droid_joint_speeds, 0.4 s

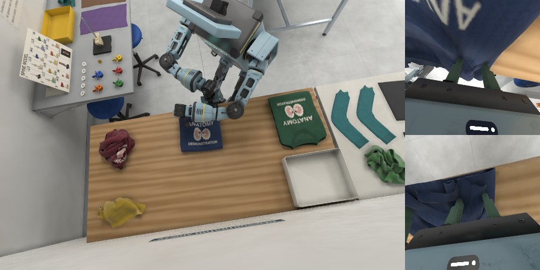R joints 103 -5 -90 95 66 -85 49, 393 144 22, 14 15 -98, -77 64 -1, 44. L joints 99 16 -76 75 90 -88 -74, 529 23 23, -22 -27 -94, 77 -64 1, 44. Torso joints 393. Base. Camera 815 578 1270, -19 -27 -94, -65 75 -9

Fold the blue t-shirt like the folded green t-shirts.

[0.00, 0.02, 0.00, 0.01, 0.00, 0.01, -0.01, 0.69, -0.01, 0.02, 0.00, 0.04, -0.01, 0.01, 0.02, 0.70, 0.000, 0.000, 0.000, 0.000]
